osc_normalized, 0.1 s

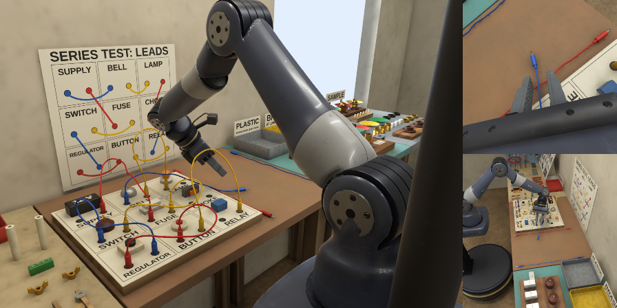R 553 -149 87, -26 -59 -76, -91 41 0, 24. Base. Camera -123 463 467, 67 -65 -34, -70 -72 0

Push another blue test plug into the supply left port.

[-0.004, -0.014, -0.012, -0.005, -0.003, 0.007, 0.57, 0.000, 0.000, 0.000]
